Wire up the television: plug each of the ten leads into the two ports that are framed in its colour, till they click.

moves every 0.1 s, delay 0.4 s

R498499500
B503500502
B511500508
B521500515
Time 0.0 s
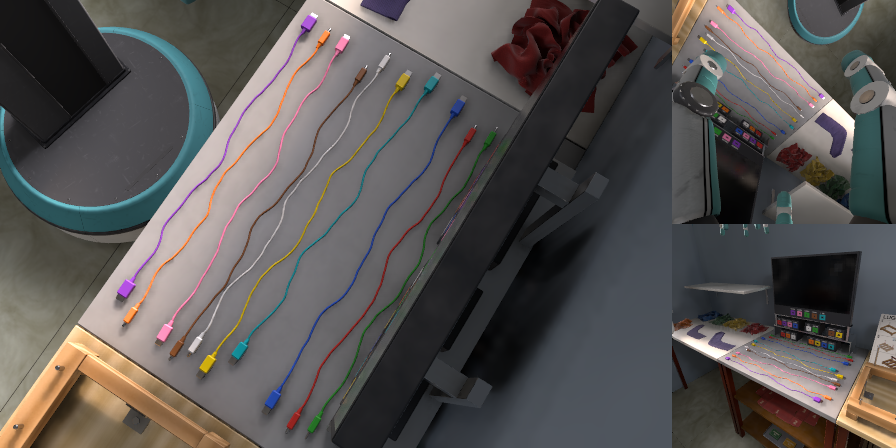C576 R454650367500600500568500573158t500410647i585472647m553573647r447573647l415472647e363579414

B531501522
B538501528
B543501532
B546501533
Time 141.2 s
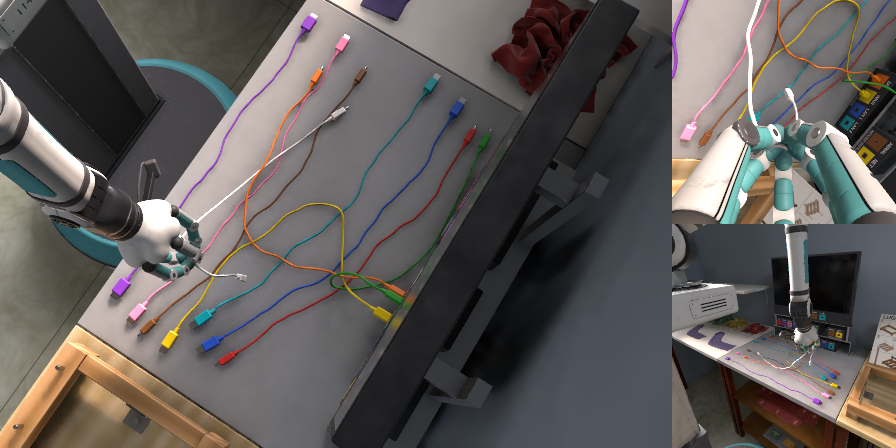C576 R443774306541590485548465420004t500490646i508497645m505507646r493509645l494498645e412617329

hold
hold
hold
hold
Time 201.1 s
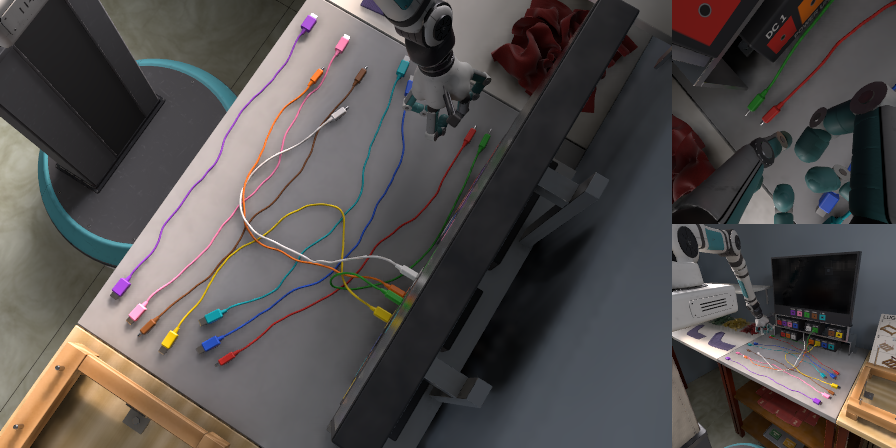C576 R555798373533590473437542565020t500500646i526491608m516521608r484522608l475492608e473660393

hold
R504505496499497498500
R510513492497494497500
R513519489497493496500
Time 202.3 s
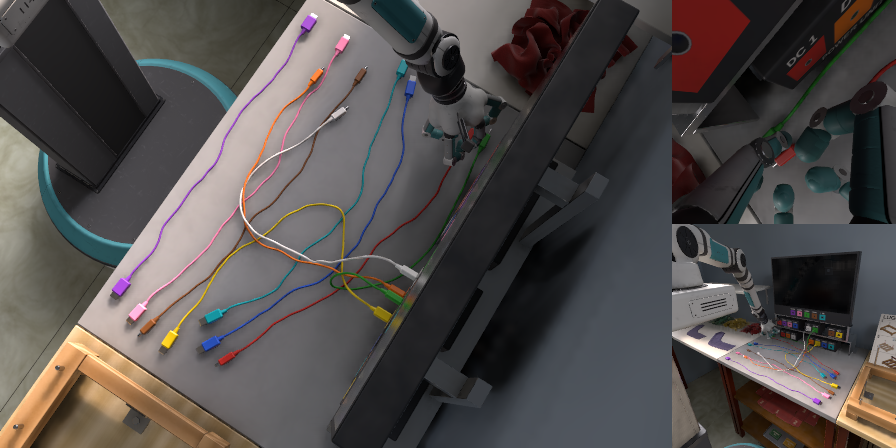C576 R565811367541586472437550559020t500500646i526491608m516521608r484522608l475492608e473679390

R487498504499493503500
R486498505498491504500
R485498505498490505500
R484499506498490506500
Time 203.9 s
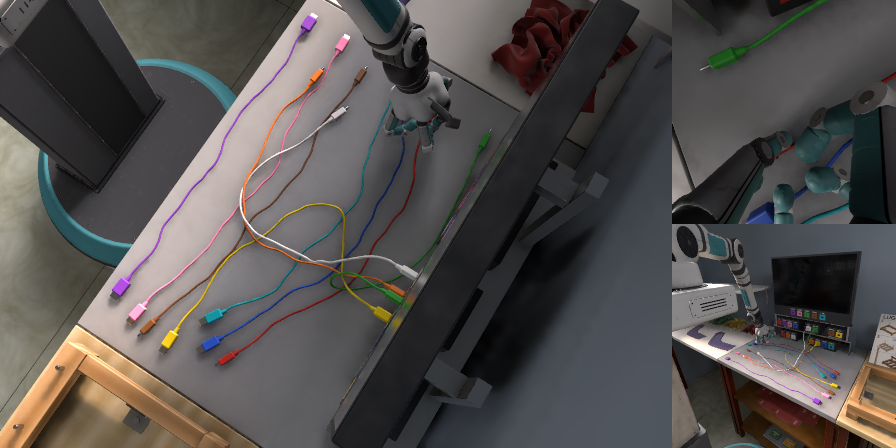C576 R543813376531593479409535520020t500500647i526491608m516521608r484522608l475492608e474665392

R512473492500506496500
R515478493500510493500
R517487493500513491500
R519492494501514490500
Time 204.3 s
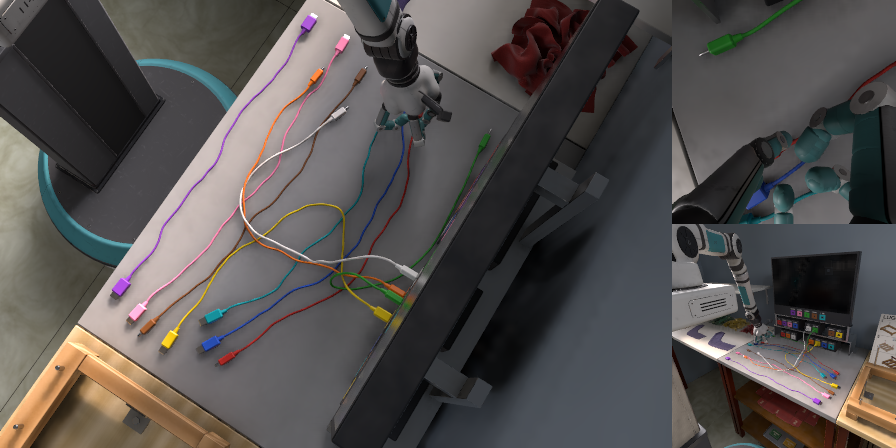C576 R542808376532593479409536521020t500500647i526491608m516521608r484522608l475492608e473659392

R518494494501515490500
R518495494501515490500
R517496495501515490500
R517496495501514491500
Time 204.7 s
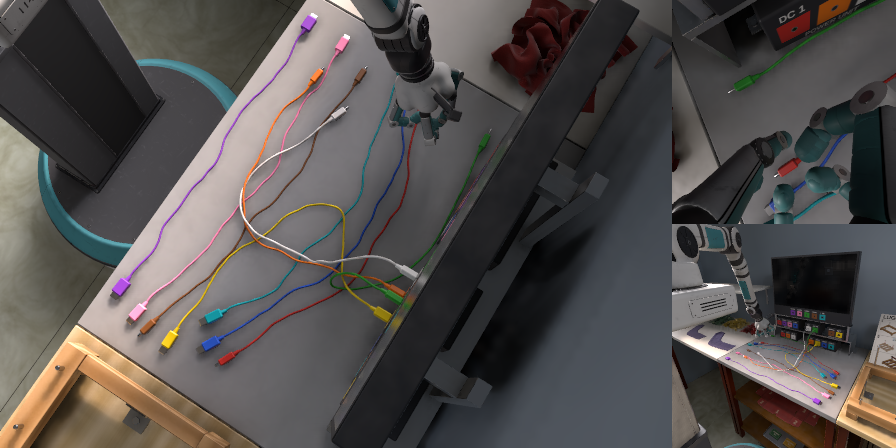C576 R550800373538589474418545535020t500500647i526491608m516521608r484522608l475492608e473657393

R516497496501513492500
R512498496501511494500
R509498497501509495500
R504498498
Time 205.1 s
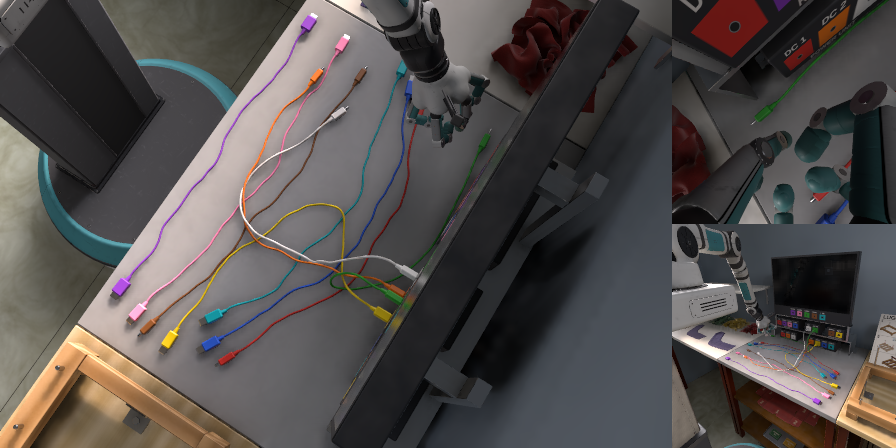C576 R558798371543584466435555553020t500500647i526491608m516521608r484522608l475492608e474662394

hold
hold
hold
R505506496
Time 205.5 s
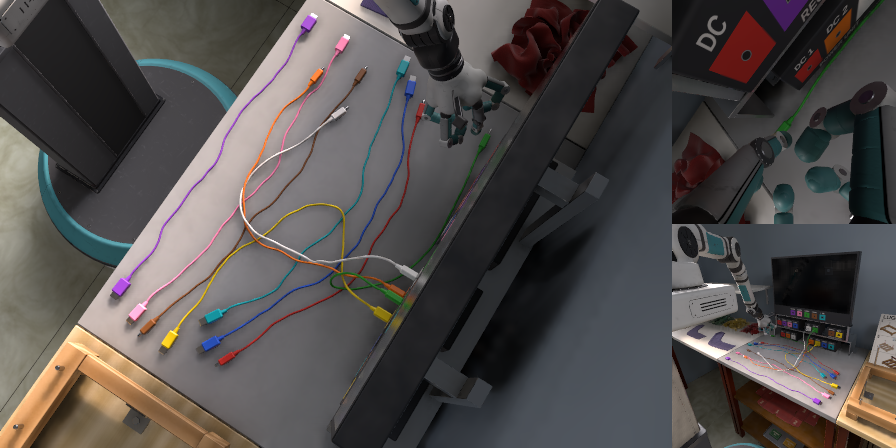C576 R564798369545581461449559563020t500500647i526491608m516521608r484522608l475492608e474666395

R511513492501500500500
R514519489
R515520490
R510521493
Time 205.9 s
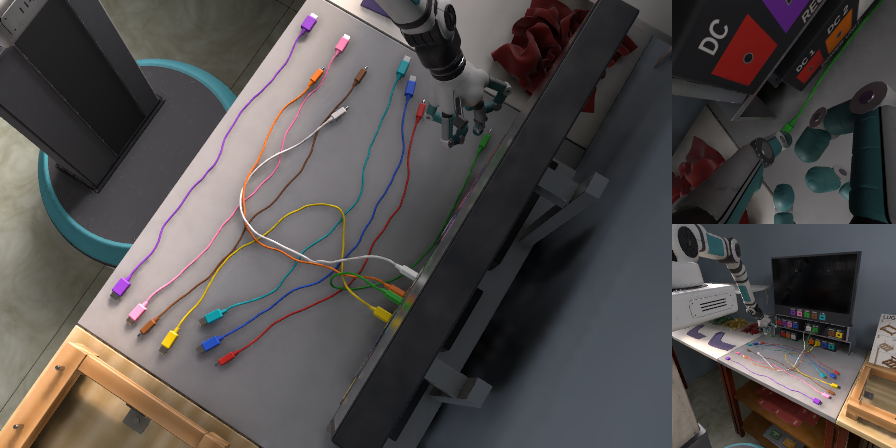C576 R565798368545581461449559563020t500500647i526491608m516521608r484522608l475492608e474668395

R505518496
R501515498
R499510499
R494505501500500500500
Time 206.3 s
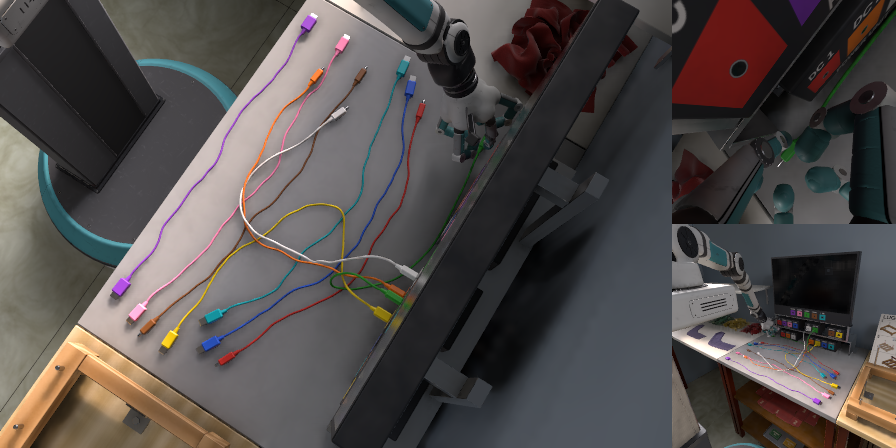C576 R571808365544581462448558563020t500500647i526491608m516521608r484522608l475492608e472684393

R490500503500498501500
R489498505500496503500
R488498504500494505500
R486499504500492506500
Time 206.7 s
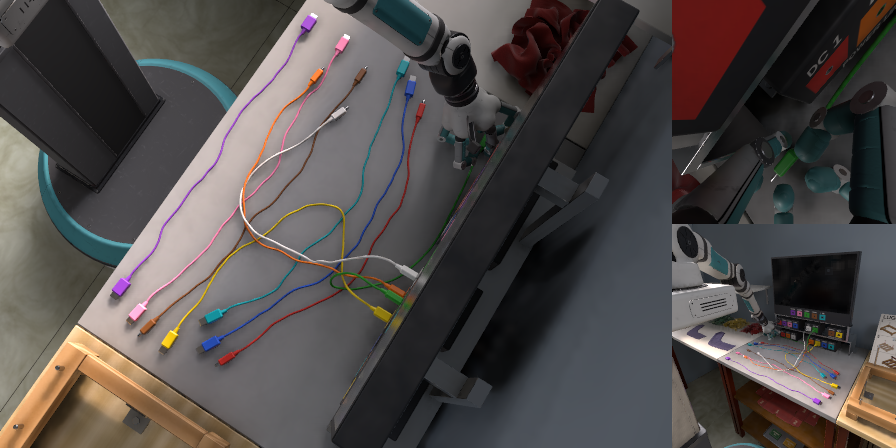C576 R571813364544581462448558563020t500500647i526491608m516521608r484522608l475492608e470691393

R486498505500491507500
R485498506499490508500
R485497506499490508500
R484498505500490508500
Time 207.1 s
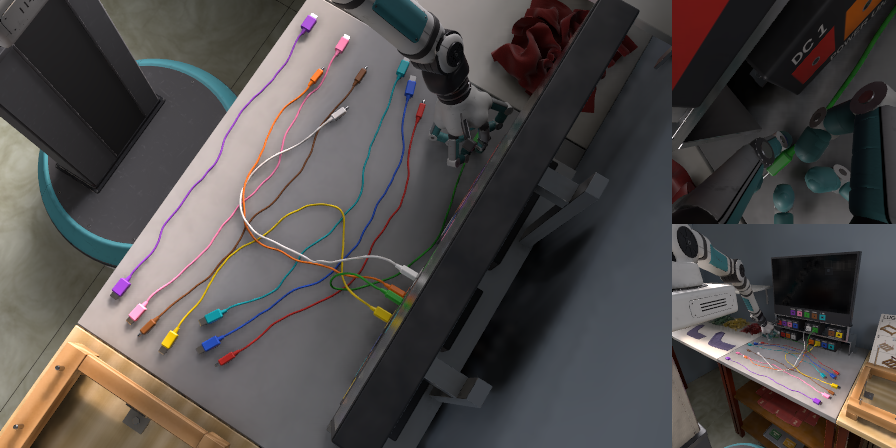C576 R567813366542584465439554558020t500500647i526491608m516521608r484522608l475492608e472685392

R484498505500490508500
R484498505500490508500
R485498506500490508500
R485499506500491507500
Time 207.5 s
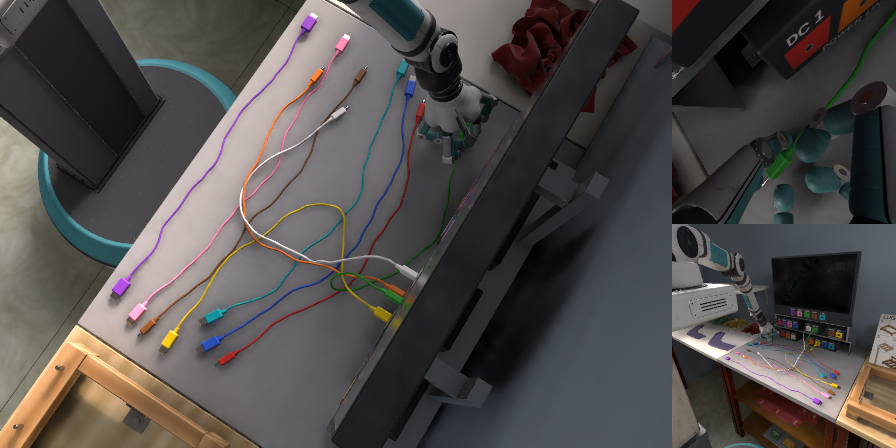C576 R561813369537588470425547547020t500500647i526491608m516521608r484522608l475492608e473679392

R485498506500492506500
R484498507
R484497506500499501500
R490491503
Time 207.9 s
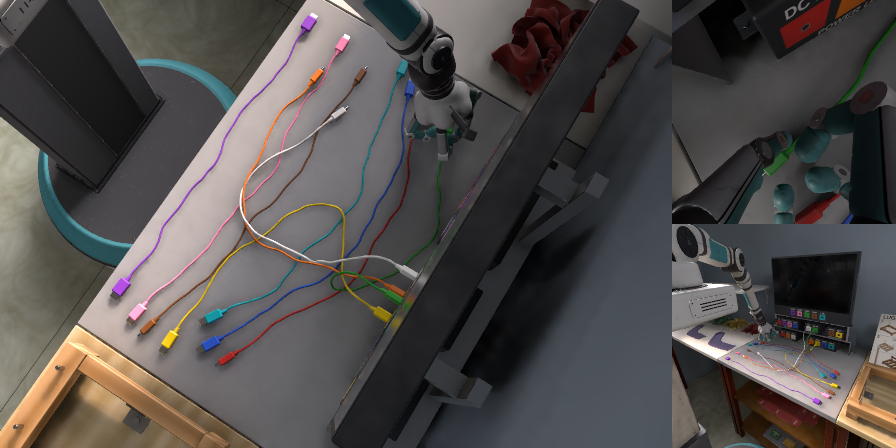C576 R555813372530592475414538535020t500500647i526491608m516521608r484522608l475492608e473674392

R497482499
R499473499
R497466500
R495462502
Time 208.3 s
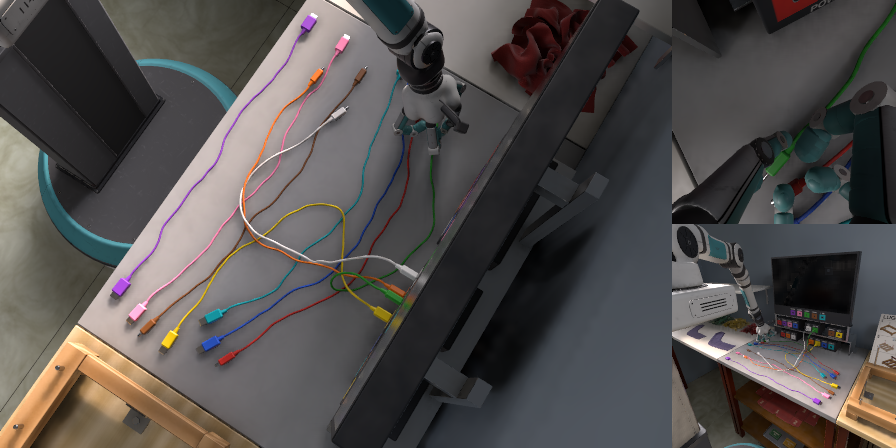C576 R549812374528593476412535532020t500500647i526491608m516521608r484522608l475492608e474669393

R495463502
R495468502
R496476501
R497486501
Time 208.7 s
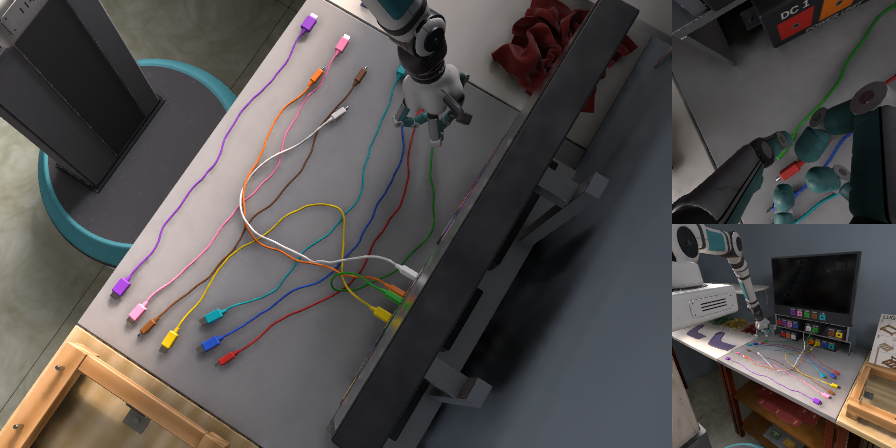C576 R549798374529593476412535532020t500500647i526491608m516521608r484522608l475492608e473656393

R498495500
hold
hold
Ri500500501m500501501l500500501
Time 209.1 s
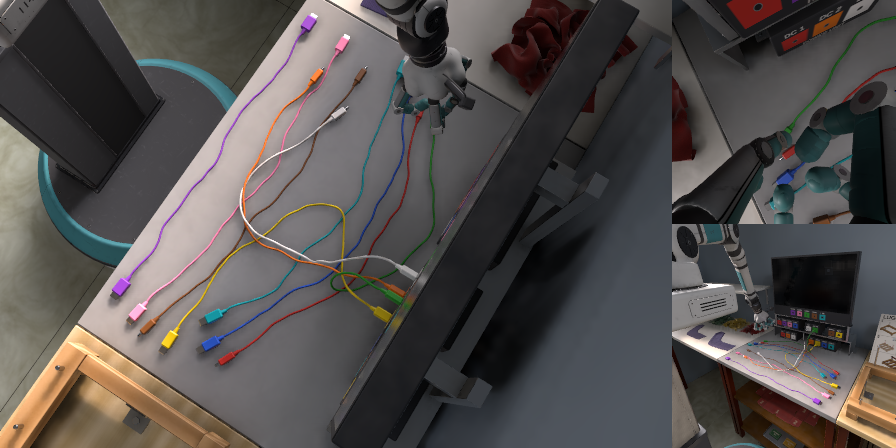C576 R548788375529593476412535532020t500500647i526491608m516521608r484522608l475492608e471646393

Rt500487505i503499511m502503511r498503511l496499511
Rt500457510i519494531m512516531r489516531l481494531
Rt500434506i543486537m527537537r473537537l456485537
Rt500428495i552483525m532545525r468545525l447483525
Rt500453491i537488508m523532508r477531508l463488508
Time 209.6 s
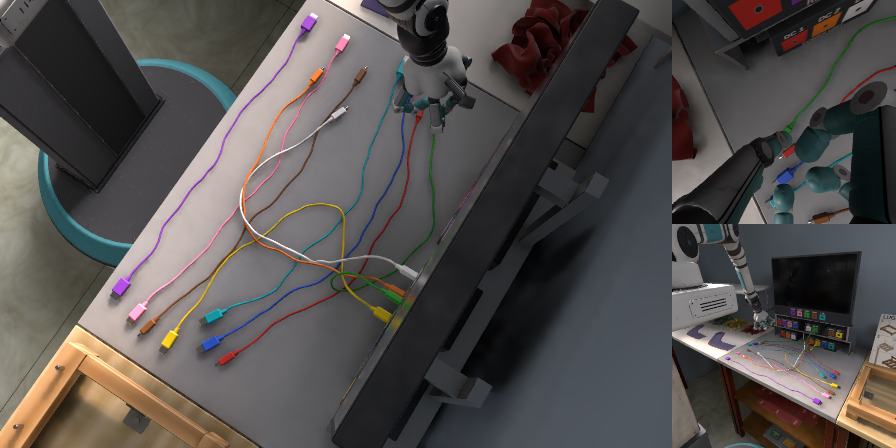C576 R548788375528593476412535532021t500499647i526491609m516522609r484522609l474492609e471646393

Rt500476492i520493499m513518499r487517499l480493499
Rt500492496m505507498
Ri504499499
hold
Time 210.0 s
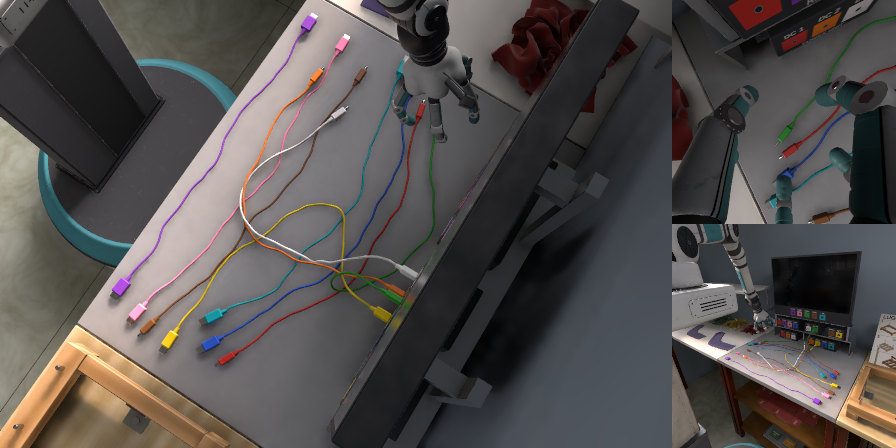C576 R548788375528593476412535532137t500424652i573476649m545562649r455562649l427476648e471646393

R499498500
Re499502501
Re497503501
Re496504501
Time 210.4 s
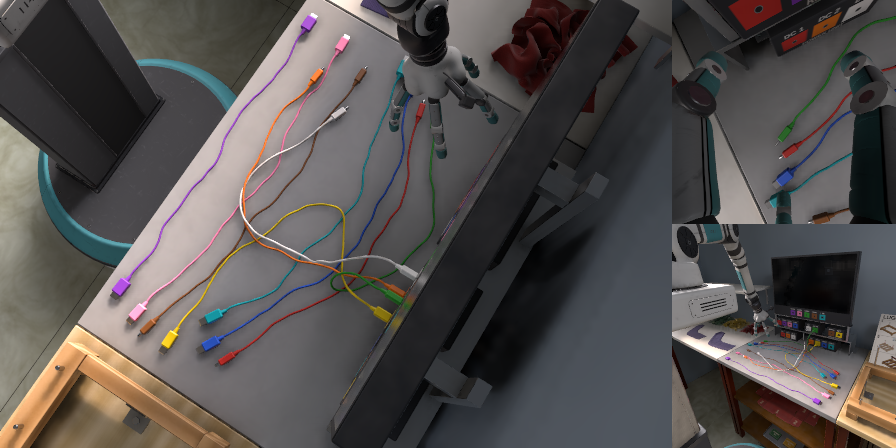C576 R548788375528593476412535532158t500410647i585472647m553573647r447573647l415472647e471646393

Re496504501
Re497504501
R498499500
Re499503500
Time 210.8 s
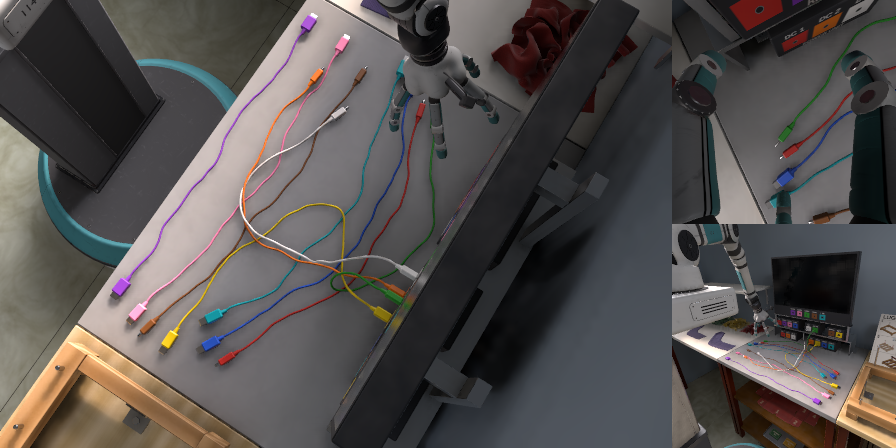C576 R548788375528593476412535532158t500410646i585472647m553573646r447573647l415472647e470647393

hold
hold
hold
hold
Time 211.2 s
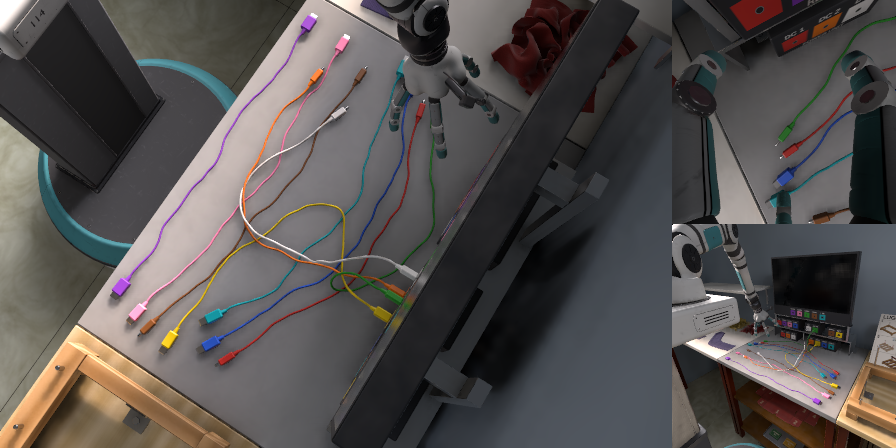C576 R548788375528593476412535532158t500410646i585472647m553573646r447573647l415472647e469647393

R497494496497496501500t500503500i498500500m499498500r501499500l501501500
R496489492494493501500t500506500i495502500m497495500r503496500l505502500
R497488488491490501500t500509500i492502500m495493500r505493500l508503500
R498489485489488501500t500510500i491503500m494492500r506492500l509503500
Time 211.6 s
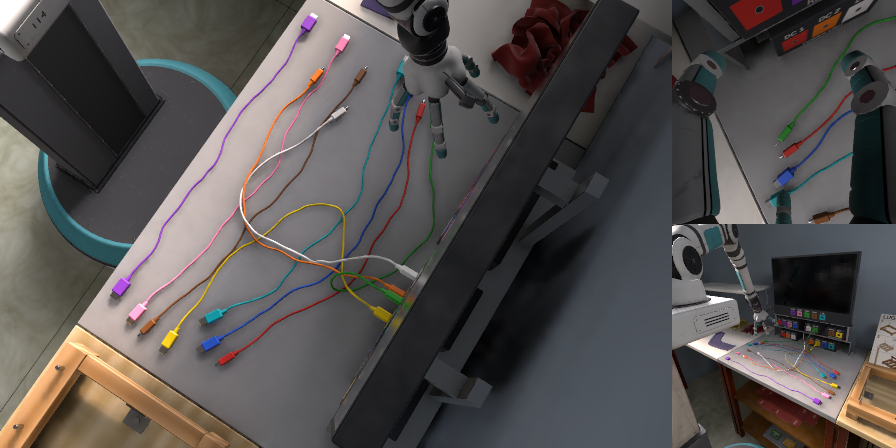C576 R548788375528593476412535532158t500410646i585472647m553573646r447573647l415472647e469647393

R500488483488487501500t500509500i491503500m494492500r506492500l509503500
R500487484487486500500t500507500i490503500m494492500r506492500l510503500
R499487486487486500500t500505500i490503500m494492500r506492500l510503500
R498487488487486500500t500505500i490503500m493491500r506492500l510503500
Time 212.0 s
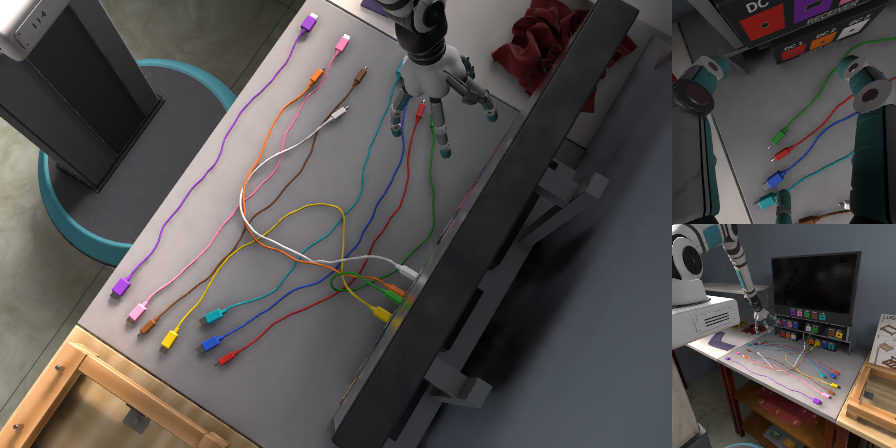C576 R547784371530590470408536517149t500418647i578474647m548566647r451567647l422475647e468644393

R499486489486486500500t500506500i490504500m493491500r506492500l510503500
R498486491486486500500t500507500i490504500m493491500r506492500l510503500
R499486493487486499500t500508500i490504500m493491500r506492500l510503500
R500485494487486499500t500508500i489503500m493491500r507491500l510504500
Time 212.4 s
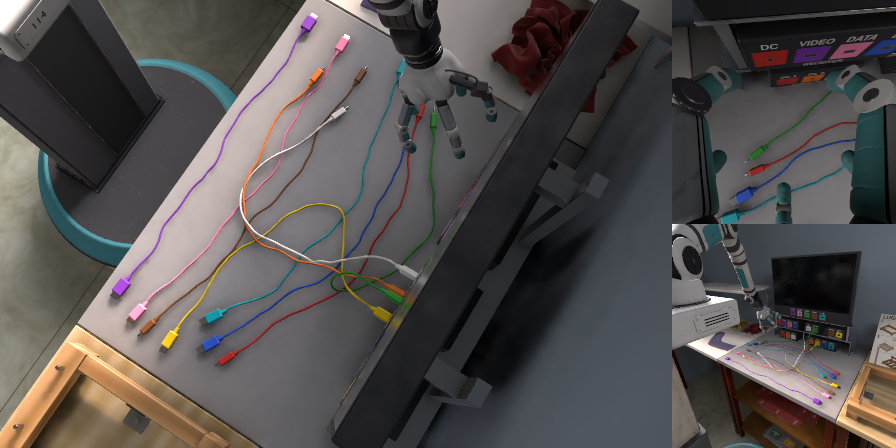C576 R548779364537584460407536491126t500428647i566478647m541556647r458557647l434478647e466641393

R500484495487486499500t500508500i489503500m493490500r507491500l511504500
R501484497487486499500t500508500i489503500m493490500r507491500l511504500
R503484497487487499500t500509500i489504500m493490500r507491500l511504500
R505484498487486499500t500510500i489504500m493490500r507491500l511504500
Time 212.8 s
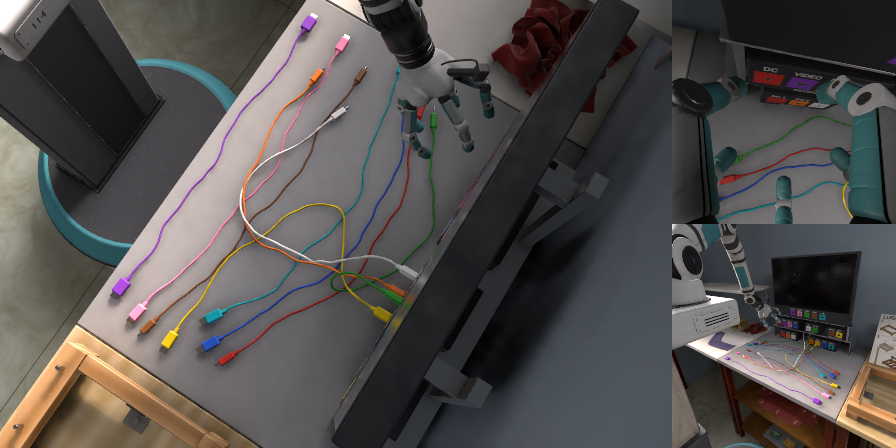C576 R548773360547575453412533464102t500437647i554483647m533545647r466547647l445482647e465638393

R506484499487486498500t500510500i489504500m493491500r507490500l511503500
R506483500487486498500t500511500i489504500m494491500r507490500l511503500
R506483502487486498500t500511500i489503500m497495500r507490500l511503500
R507483504487486498500t500511499i494502499m497495499r504495499l506502499
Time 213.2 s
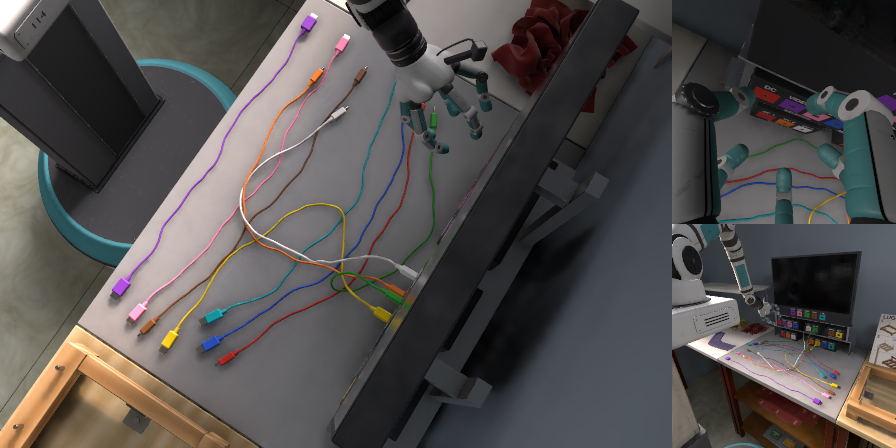C576 R550766359558565450423524442077t500447647i541487647m524534647r474536647l458487647e464636393

R507484505487486498500t500511500i495501499m497496500r503495499l505502499
R508484506488485498500t500511500m498497500
R507485508488485497500t500502499i493502498m497495498r504494498l507502498
R504486510488485497500t500501500i499500500m500499500r501499500l501500500
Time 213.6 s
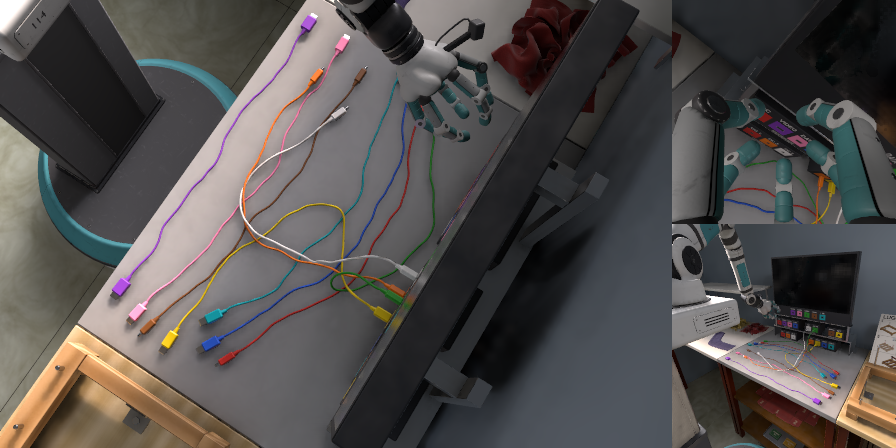C576 R554759360570553452438513423051t500461647i528491647m518525647r482525647l471491647e463634393

R503487512488485498500t500502500
R505486513488485498500t500505499i496502498m497496498r503496498l504501498
R506488513488485498500t500501500i502500500m500501500r499501500l499500500
R507489512489485498500t500501500i500501500m499500500r501500500l501500500
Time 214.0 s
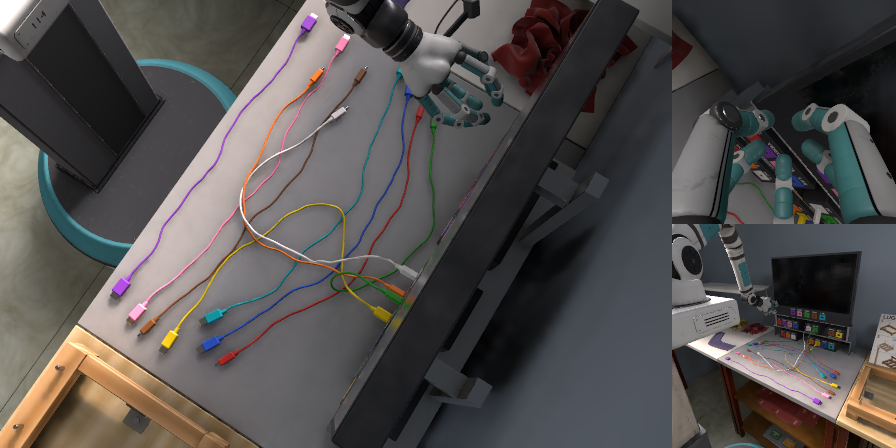C576 R558752363581543460457498410037t500470646i523492646m515520646r485520646l476492646e462633391

R509489511489485498500t500500501i503499502m502503502r498503502l497499502
R511490510489484497500i502499501m501502501r499502501
R510492511489484498500
R508494512489484498500l499500500
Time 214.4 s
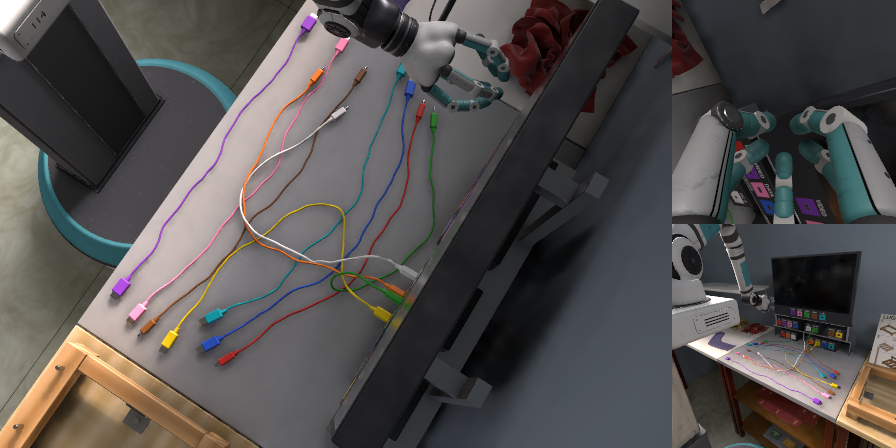C576 R561747369590534473478482404034t500473646i523493645m514519646r486519645l477492645e462633390

R506494514490484498500
R504496515490484499500
R503498514490484499500
R503499513490484499500
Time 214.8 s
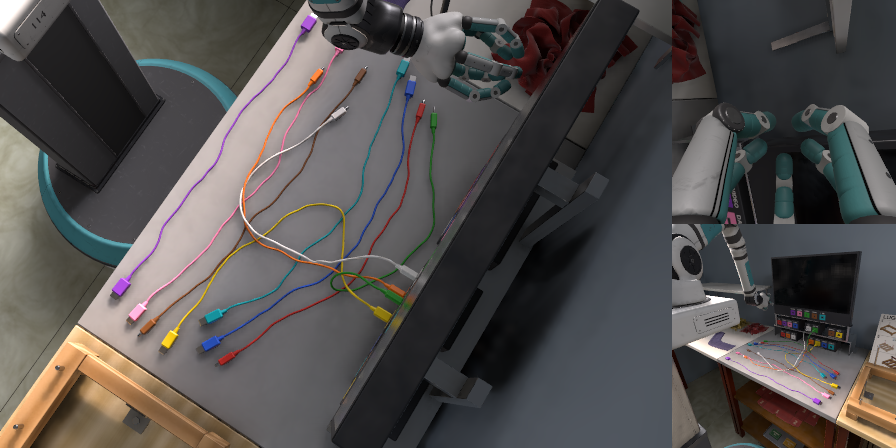C576 R566743375595528489499466406037t500474647i525492647m515521647r485521647l475492647e462634387

R503500513490483499500
R501502513490483500500
R500505511490483500500
R499506510490483500500
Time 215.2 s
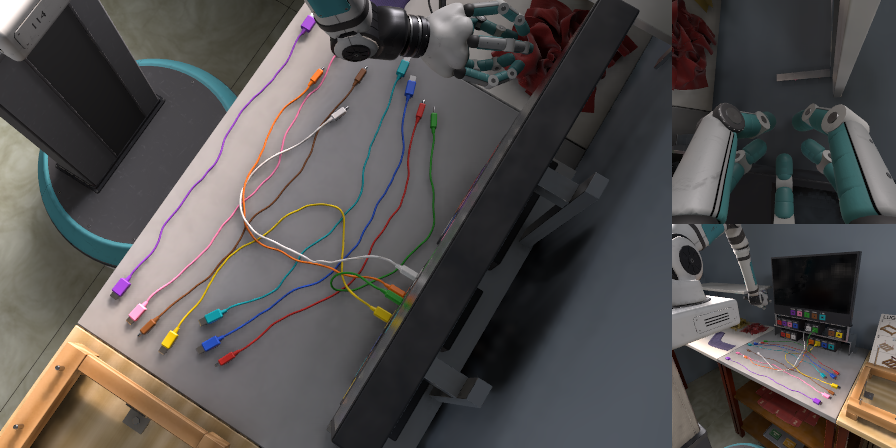C576 R568742382596526508520452415037t500474647i525492647m515522647r485521647l475492647e462635384

R497507510491483500500
R496508508491484501500
R496511506490484501500
R497512504490483501500
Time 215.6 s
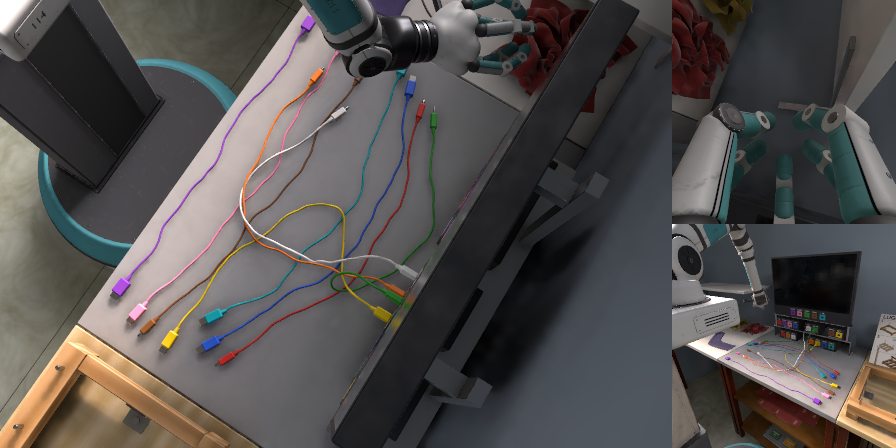C576 R569744388592528528540440431037t500474647i525492647m515522647r485521647l475492647e463638381

R495513502491483502500
R492514501491483503500
R489515500491483503500
R488517499491484503500
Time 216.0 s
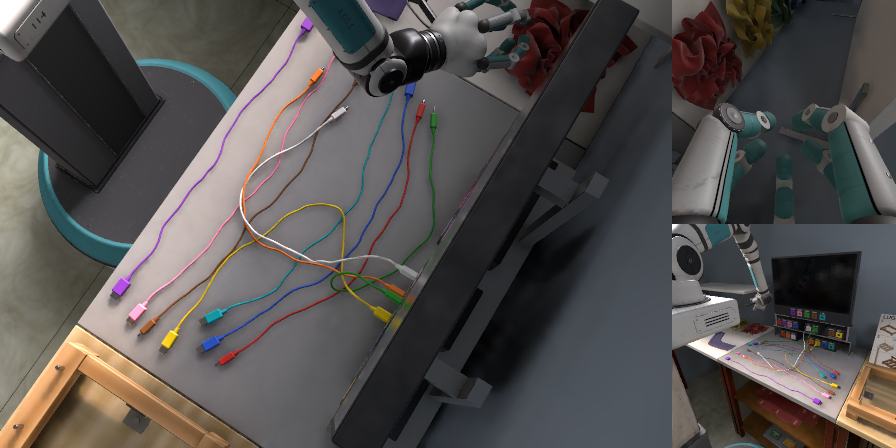C576 R568749392582535545555431452037t500474647i525492647m515522647r485521647l475492647e464641377

R488519496491484503500
R488520493490483504500
R488520489490483504500
R487521486491484504500
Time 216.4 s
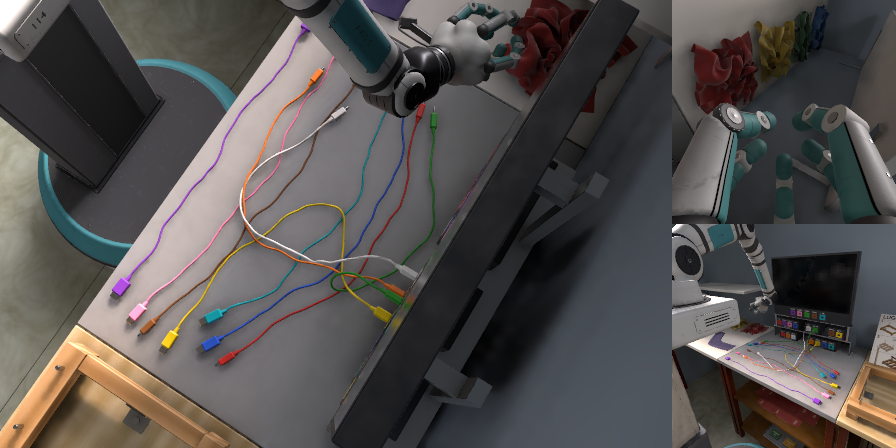C576 R564757392568545558567429477037t500474647i525492647m515522647r485521647l475492647e465646373

R486523484491484505500
R485524482490484505500
R483526480490485506500
R481527479490485506500
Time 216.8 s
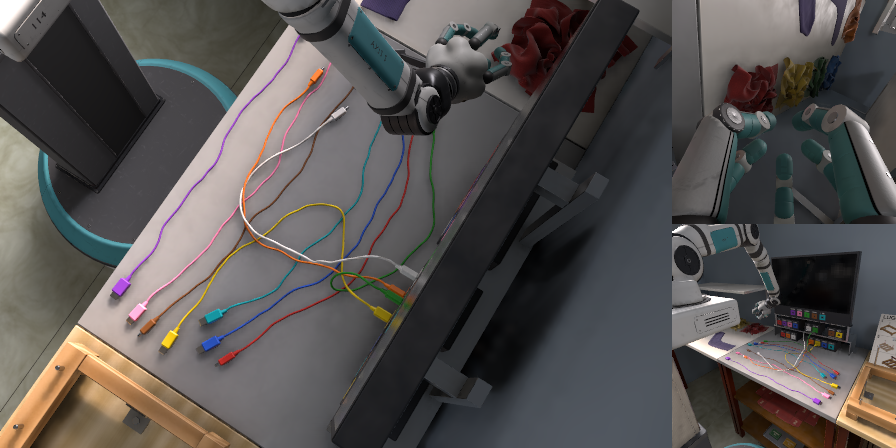C576 R559766389549557566573431505037t500474647i525492647m515522647r485521647l475492647e466654369

R481528479490486506500
R482529480491489505500
R488527485494492503500
R493522490496495502500
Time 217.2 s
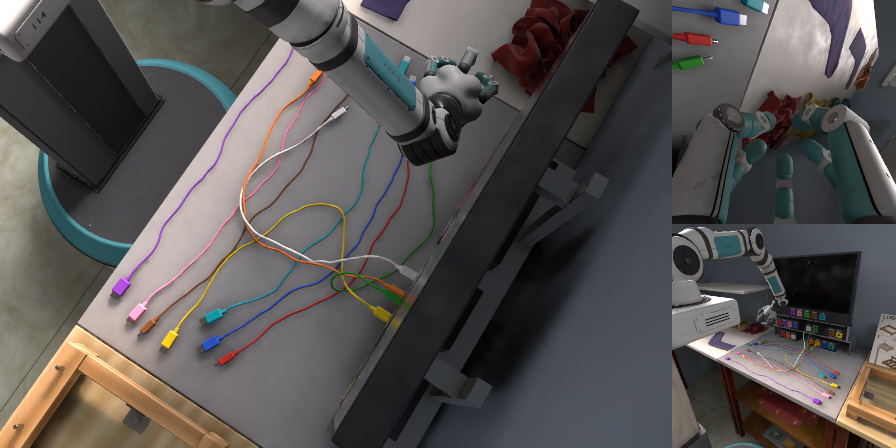C576 R552778381529570566574440531037t500474647i525492647m515522647r485521647l475492647e467664366

R497512495
hold
R498498500500500500500
hold
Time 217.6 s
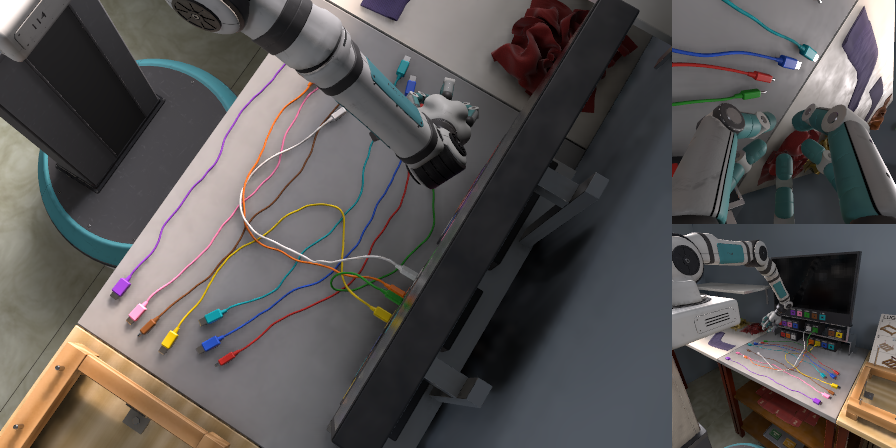C576 R546791373514578561571449549037t500474647i525492647m515522647r485521647l475492647e467674364

R499501501
R501510503
R502520506
R502525508
